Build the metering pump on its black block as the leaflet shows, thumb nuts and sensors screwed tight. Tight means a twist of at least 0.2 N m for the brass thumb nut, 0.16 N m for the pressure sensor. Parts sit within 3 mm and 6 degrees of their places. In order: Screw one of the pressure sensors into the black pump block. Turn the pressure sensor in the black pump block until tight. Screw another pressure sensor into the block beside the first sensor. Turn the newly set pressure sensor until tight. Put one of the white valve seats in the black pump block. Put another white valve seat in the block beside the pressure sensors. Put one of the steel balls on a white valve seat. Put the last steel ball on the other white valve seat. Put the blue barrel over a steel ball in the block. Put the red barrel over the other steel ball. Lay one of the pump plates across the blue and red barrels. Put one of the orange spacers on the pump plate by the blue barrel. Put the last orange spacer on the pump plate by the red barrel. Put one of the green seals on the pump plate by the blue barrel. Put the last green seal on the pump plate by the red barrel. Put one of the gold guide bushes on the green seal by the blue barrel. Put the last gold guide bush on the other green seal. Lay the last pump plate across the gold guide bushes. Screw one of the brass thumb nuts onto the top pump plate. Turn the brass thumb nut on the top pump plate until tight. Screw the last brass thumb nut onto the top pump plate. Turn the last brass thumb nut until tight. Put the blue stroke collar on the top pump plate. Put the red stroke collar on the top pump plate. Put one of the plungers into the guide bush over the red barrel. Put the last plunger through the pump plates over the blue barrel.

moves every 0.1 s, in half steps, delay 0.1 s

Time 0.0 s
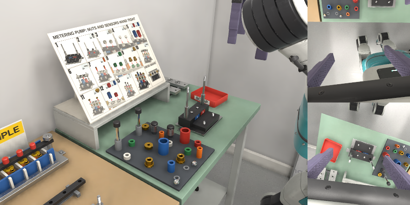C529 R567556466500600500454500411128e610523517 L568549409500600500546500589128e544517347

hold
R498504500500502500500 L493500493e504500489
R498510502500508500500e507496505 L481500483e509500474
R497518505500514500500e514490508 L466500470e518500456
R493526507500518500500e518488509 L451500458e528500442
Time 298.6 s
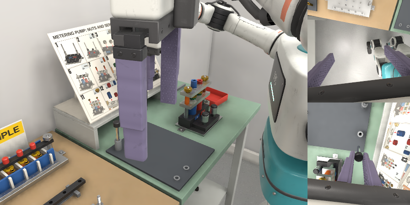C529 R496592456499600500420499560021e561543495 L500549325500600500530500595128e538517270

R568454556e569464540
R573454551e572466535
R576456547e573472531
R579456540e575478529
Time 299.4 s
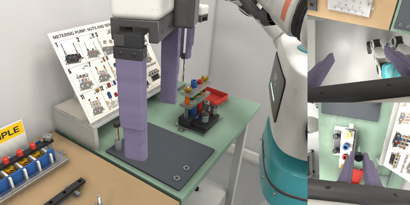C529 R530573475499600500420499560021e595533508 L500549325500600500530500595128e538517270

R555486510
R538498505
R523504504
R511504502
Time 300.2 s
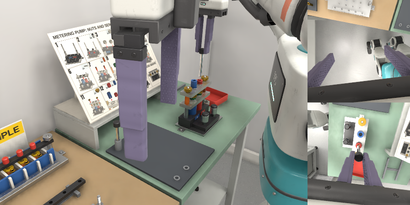C529 R542572476500600500420500560021e602535510 L500549325500600500530500595128e538517270

R500514500
R500512500
R500512500
R500512500
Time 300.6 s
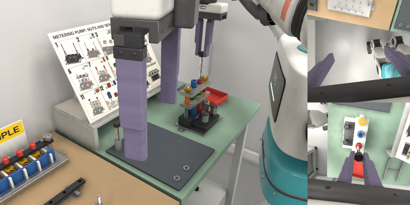C529 R542575476500600500420500560021e602536510 L500549325500600500530500595128e538517270

R500512500
R500508500
R500504500
hold
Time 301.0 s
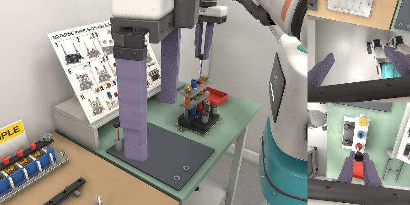C529 R542577476500600500420500560021e603537511 L500549325500600500530500595128e538517270

hold
R500510500
R500524500
R502538500
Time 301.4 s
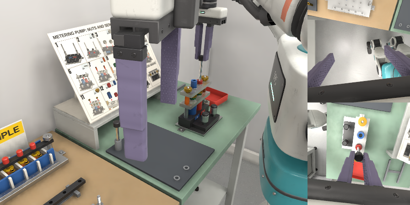C529 R542579476500600500420500560021e603539511 L500549325500600500530500595128e538517270

R502546500
R500548500
R500544500
R500538500
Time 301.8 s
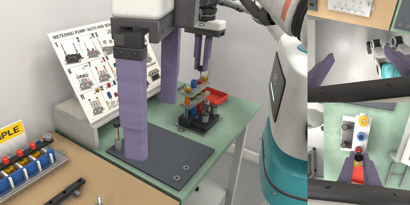C529 R542590476500600500420500560021e605543513 L500549325500600500530500595128e538517270

R500532500
R500526500e506502501
R500520500
R500512500
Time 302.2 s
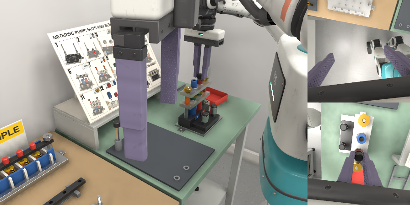C529 R542596476500600500420500560021e606544513 L500549325500600500530500595128e538517270

R500510500
hold
hold
R500502500500500498515
R500502500500500498513
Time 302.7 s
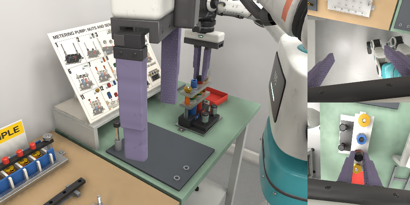C529 R542597476500600500420500560021e606545513 L500549325500600500530500595128e538517270

hold
hold
hold
hold
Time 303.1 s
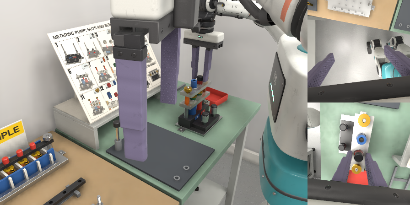C529 R542597476501600500420501560034e606545513 L500549325500600500530500595128e538517270

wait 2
R500484500
R497470496
R481466483
R461470469
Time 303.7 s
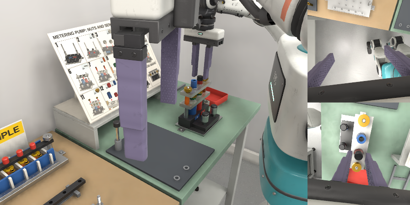C529 R541593476500600500420501560034e603542512 L500549325500600500530500595128e538517270

R440482454
R426494443
R421502438e417464461
R421506438
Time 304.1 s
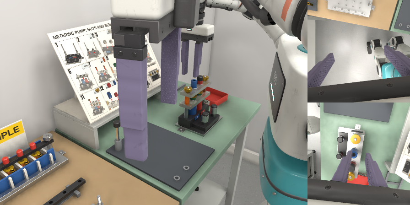C529 R527589465501600500420501560034e585534506 L500549325500600500530500595128e538517270

R421506438
R421510438
R419512438
R419514440
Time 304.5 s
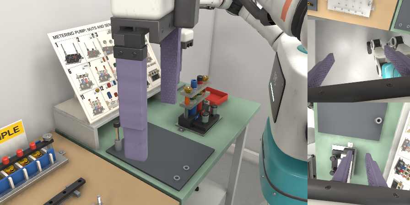C529 R512591453502600500420501560034e571531497 L500549325500600500530500595128e538517270

R421516440
R421518440
R421520440e439506426
R422524442
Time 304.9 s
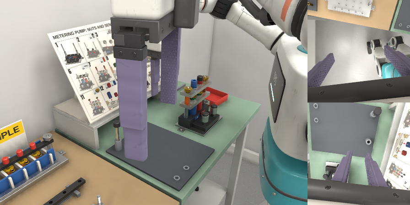C529 R492595438502600500420502560034e551532479 L500549325500600500530500595128e538517270

R426528445
R434532451
R446532461
R460530471
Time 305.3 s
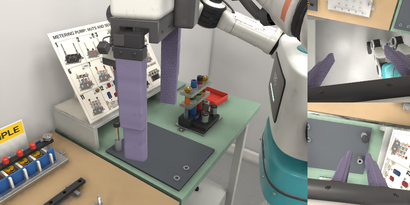C529 R476601427502600499420502560034e540538462 L500549325500600500530500595128e538517270

R475528484
R487522494
R494512499
hold
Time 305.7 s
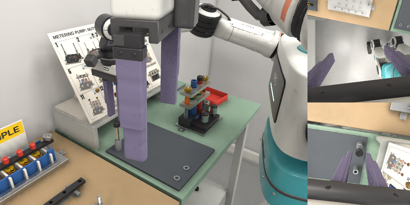C529 R471606424501600500420501560034e538541458 L500549325500600500530500595128e538517270

hold
hold
R500512500500500502500
R500524500
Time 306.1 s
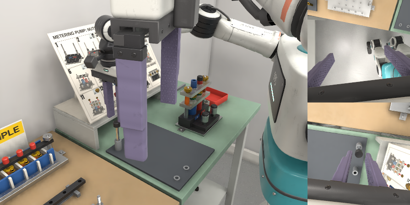C529 R471608423500600500420500560034e538541459 L500549325500600500530500595128e538517270

R500526502
R500520500
R500512500
R500508500
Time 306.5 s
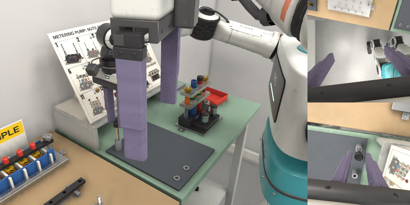C529 R471612423500600500420500560034e537543459 L500549325500600500530500595128e538517270

hold
R500502500
R500500500500500500467
hold
hold
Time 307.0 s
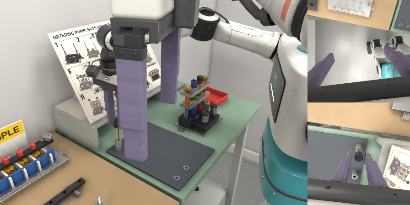C529 R471613423500600500420500560034e537544460 L500549325500600500530500595128e538517270

hold
hold
hold
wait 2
R500486500
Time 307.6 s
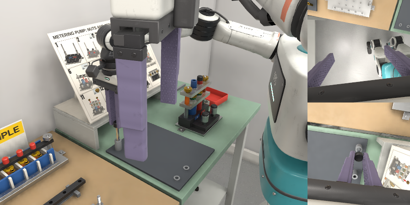C529 R471613423500600500420500560021e537544460 L500549325500600500530500595128e538517270

R500466500
R500446500
R505434503
R528436521
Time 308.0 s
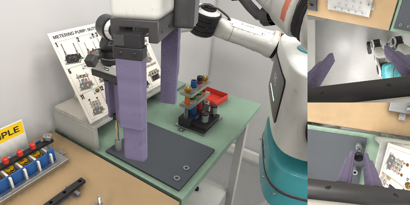C529 R472602424500600500420500560021e538539459 L500549325500600500530500595128e538517270

R555442541
R569448550
R573452553
R575454553e556468569
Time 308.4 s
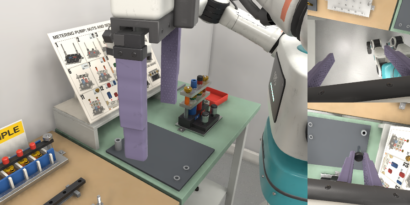C529 R486590434499600500420499560021e549531475 L500549325500600500530500595128e538517270

R575456553e559470562
R576458555
R576458555
R575458553
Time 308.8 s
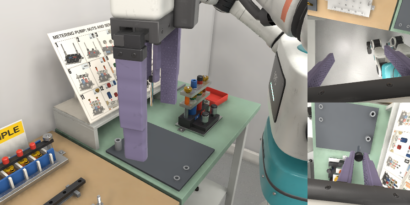C529 R503581445499600500420499560021e563526489 L500549325500600500530500595128e538517270

R577458553
R578460555
R576462555
R573466553e566502534
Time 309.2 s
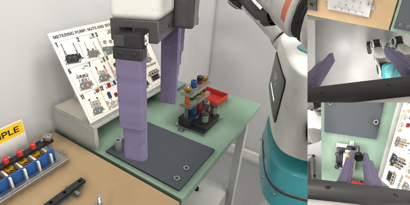C529 R520572457499600500420499560021e579526499 L500549325500600500530500595128e538517270

R566472549e562502529
R557480542e555500522
R547486534e550498515
R533496522e534500510
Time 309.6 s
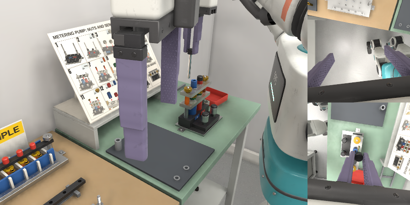C529 R533567466499600500420500560021e592526504 L500549325500600500530500595128e538517270

R519504515
R509504506
R502502502
hold
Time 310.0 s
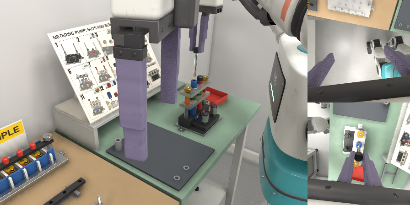C529 R536567467500600500420500560021e595527505 L500549325500600500530500595128e538517270

hold
R500506500
R500512500
R500514500
R500512502
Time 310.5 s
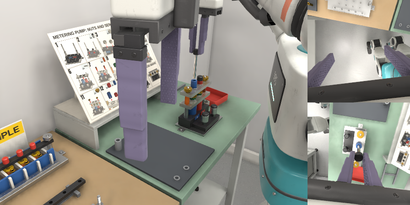C529 R536570467500600500420500560021e595528506 L500549325500600500530500595128e538517270

R500512502
R500512500
R500512498
R500508500
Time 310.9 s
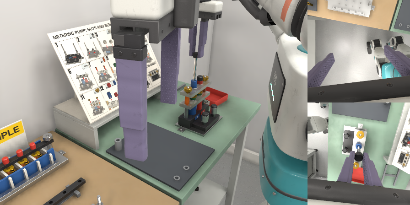C529 R536572468500600500420500560021e595529506 L500549325500600500530500595128e538517270

R500504500
R500502500500498500500
hold
R500498500
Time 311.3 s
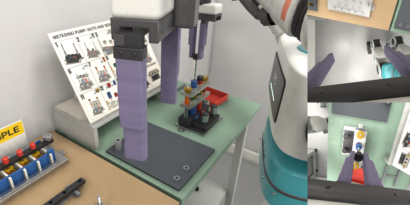C529 R536573468500600500419500559021e595529507 L500549325500600500530500595128e538517270

hold
hold
R500510500
R500524500
R500538500
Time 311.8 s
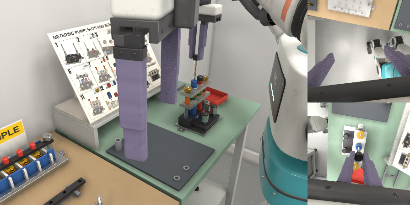C529 R536576468500600500419500559021e595531507 L500549325500600500530500595128e538517270

R500548500
R500548500
R500542500
R500538500e505510505
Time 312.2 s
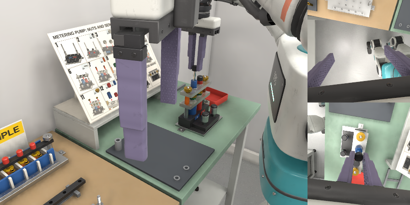C529 R536586468500600500419500559021e596535509 L500549325500600500530500595128e538517270

R500532500e505506503
R500524500
R502520500
R500516500
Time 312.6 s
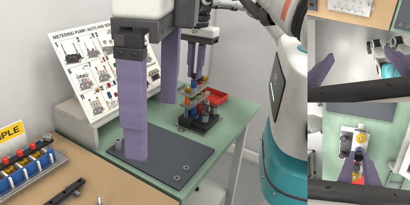C529 R536592468500600500419500559021e597536510 L500549325500600500530500595128e538517270

R500510500
R500504500
hold
hold
R500502500500500500515
R500502500500500500513
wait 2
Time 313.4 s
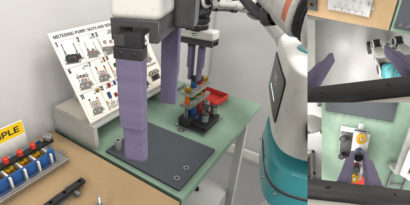C529 R536593468500600500419500559021e597537510 L500549325500600500530500595128e538517270

hold
hold
hold
hold
R500486500500500500540
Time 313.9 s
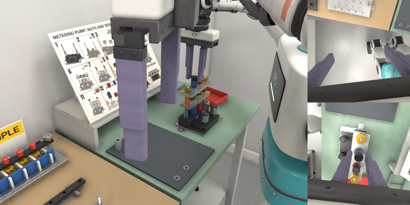C529 R536593468500600500419500559034e597537510 L500549325500600500530500595128e538517270

R502470500500500500540
R504452497500500500540
R507440495500500500540
R512432490500500500540
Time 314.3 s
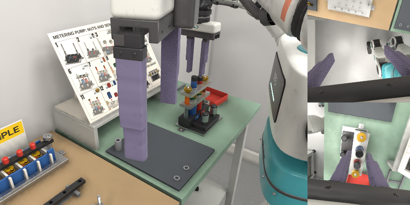C529 R536585467500600500419500559048e597535509 L500549325500600500530500595128e538517270

R516428487500500500540e501466485
R518436486500500500523
R518448486
R515462491
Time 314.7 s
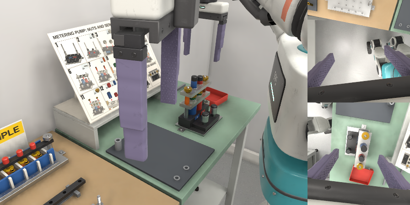C529 R540569464499600500419499559100e597528506 L500549325500600500530500595128e538517270

R509476494
R505488495
hold
hold
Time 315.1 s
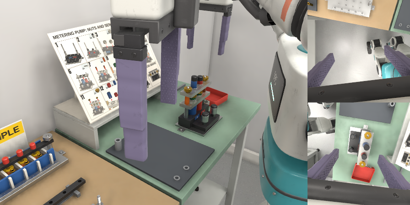C529 R542566463499600500419500559100e597526505 L500549325500600500530500595128e538517270

hold
hold
hold
hold
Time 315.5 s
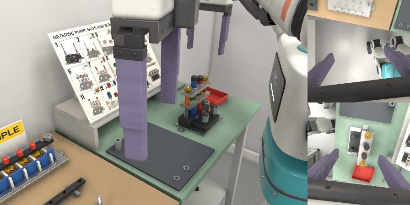C529 R542566463500600500419500559100e597527505 L500549325500600500530500595128e538517270

hold
hold
hold
hold
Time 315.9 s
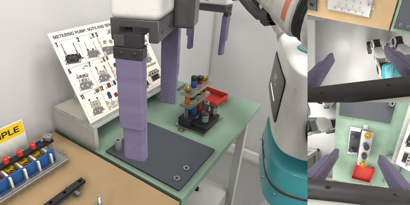C529 R542566463500600500419500559100e597527505 L500549325500600500530500595128e538517270

done
